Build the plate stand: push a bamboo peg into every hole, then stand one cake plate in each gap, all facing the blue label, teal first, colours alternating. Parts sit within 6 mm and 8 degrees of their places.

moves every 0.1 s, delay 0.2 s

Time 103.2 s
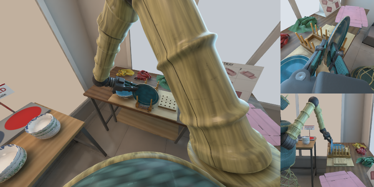C543 R490602377587545520508526404014e500482321 E489543

R476496503488484499506e504500503
R483502508483479499500e511500507
R486505510481476500500e517500510
R487507510481475500503e521500512
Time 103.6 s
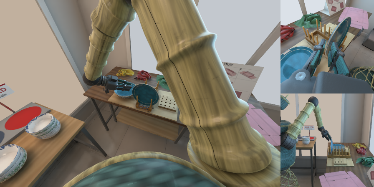C543 R478597376584547527521517404020e500482322 E489543

R487507510481475499506e522501514
R487507510481475499500e525502515
R487508510480475500503e527502516
R487507510480475500500e528504517
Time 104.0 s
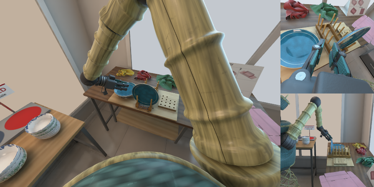C543 R471600381572556541555490417026e508482327 E489543

R487507509481475500503e530506518
R488508509481475500500e530509519
R487507510481475500503e531511520
R487507510481476500500e530514520
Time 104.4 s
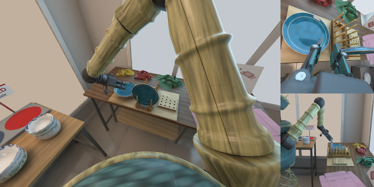C543 R465603385555569546581468450032e520485334 E489543

R487507510481475500503e529517521
R488508509481475500500e528519522
R488508509481476500504e526523522
R488509509481476500500e522526522
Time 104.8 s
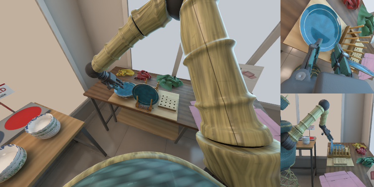C543 R459606389539582541591460495039e533491343 E489543

R488510510481476500500e519529522
R490511509483479500500e514528519
R493514507487483500500e508526516
R497522506492488500500e505523514
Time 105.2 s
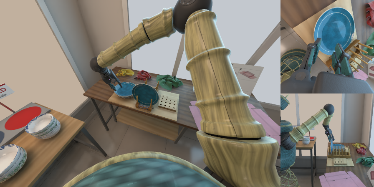C543 R454610393526593527585464540043e542502353 E489543

R501528506495493500500
R502520504
R501506501
hold
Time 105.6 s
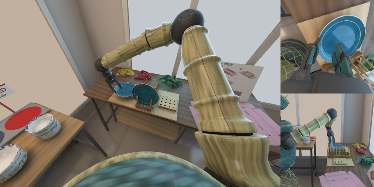C543 R452620397522596518575472560043e544513359 E489543

hold
R495514497500499500500
R490526494e488514506
R492524495
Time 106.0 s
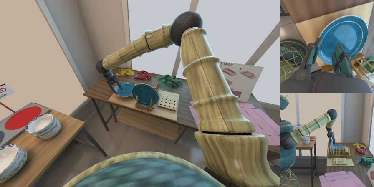C543 R453621397522596518575472560043e544513359 E489543

R497518498500500500497
R499511498503500496500
R497506497507500491493
R494503495509500489500
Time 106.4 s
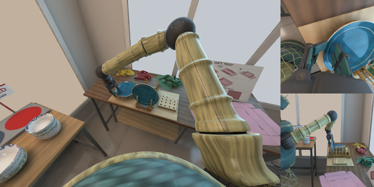C543 R450630395521596518574472561037e540518361 E489543

R493503495509500489490e464494489
R496503497506500492490e475499493
R498503498503500496490e487500496
R498502499501500499490
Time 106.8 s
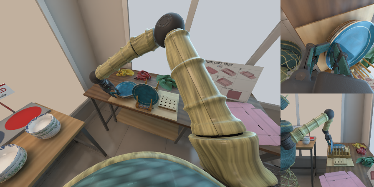C543 R448631394536588530568453556030e526514357 E489543

R499502499500500500490
R500503499499500501490
R501504500499500501490
R501504501499500500490
